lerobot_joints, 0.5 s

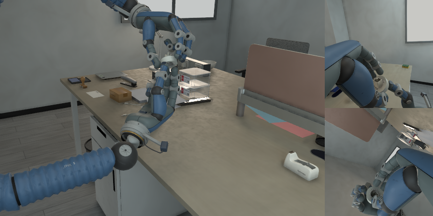R joints 53 -15 136 46 154 43 -117, 775 350 386, 7 40 91, 18 90 -41, 29, tips 27 48 198, 42 102 200, 11 102 199, -18 64 106. L joints 144 -3 -40 97 -76 72 92, 773 369 427, 29 -55 -78, -90 11 -42, 58, tips 26 -34 198, 42 -117 200, 11 -117 199, -19 -64 106. Torso joints 179. Camera 968 -557 625, -21 91 -37, 97 23 2
{"right_j1.pos": 53.4, "right_j2.pos": -15.1, "right_j3.pos": 136.5, "right_j4.pos": 46.1, "right_j5.pos": 154.0, "right_j6.pos": 43.1, "right_j7.pos": -116.7, "right_grip.pos": 19, "right_thumb_x.pos": 26.7, "right_thumb_y.pos": 47.8, "right_thumb_z.pos": 197.8, "right_index_x.pos": 41.5, "right_index_y.pos": 102.0, "right_index_z.pos": 200.0, "right_middle_x.pos": 10.6, "right_middle_y.pos": 102.5, "right_middle_z.pos": 199.5, "right_ring_x.pos": -18.4, "right_ring_y.pos": 64.4, "right_ring_z.pos": 106.4, "left_j1.pos": 143.7, "left_j2.pos": -3.0, "left_j3.pos": -40.1, "left_j4.pos": 97.0, "left_j5.pos": -76.0, "left_j6.pos": 72.4, "left_j7.pos": 92.4, "left_grip.pos": 38, "left_thumb_x.pos": 26.2, "left_thumb_y.pos": -33.6, "left_thumb_z.pos": 197.7, "left_index_x.pos": 41.7, "left_index_y.pos": -117.3, "left_index_z.pos": 199.5, "left_middle_x.pos": 11.3, "left_middle_y.pos": -117.2, "left_middle_z.pos": 199.1, "left_ring_x.pos": -18.5, "left_ring_y.pos": -64.3, "left_ring_z.pos": 106.2, "t1.pos": 179.2}

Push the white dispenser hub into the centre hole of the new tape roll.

{"right_j1.pos": 53.4, "right_j2.pos": -15.1, "right_j3.pos": 136.5, "right_j4.pos": 46.0, "right_j5.pos": 154.0, "right_j6.pos": 43.1, "right_j7.pos": -116.8, "right_grip.pos": 18, "right_thumb_x.pos": 26.5, "right_thumb_y.pos": 47.9, "right_thumb_z.pos": 197.8, "right_index_x.pos": 41.4, "right_index_y.pos": 101.9, "right_index_z.pos": 200.0, "right_middle_x.pos": 10.7, "right_middle_y.pos": 101.7, "right_middle_z.pos": 198.7, "right_ring_x.pos": -18.3, "right_ring_y.pos": 64.4, "right_ring_z.pos": 106.5, "left_j1.pos": 143.7, "left_j2.pos": -3.0, "left_j3.pos": -40.1, "left_j4.pos": 96.9, "left_j5.pos": -76.0, "left_j6.pos": 72.4, "left_j7.pos": 92.5, "left_grip.pos": 30, "left_thumb_x.pos": 26.6, "left_thumb_y.pos": -38.6, "left_thumb_z.pos": 197.8, "left_index_x.pos": 41.7, "left_index_y.pos": -111.9, "left_index_z.pos": 199.5, "left_middle_x.pos": 11.3, "left_middle_y.pos": -111.3, "left_middle_z.pos": 199.4, "left_ring_x.pos": -18.5, "left_ring_y.pos": -64.8, "left_ring_z.pos": 106.4, "t1.pos": 179.2}
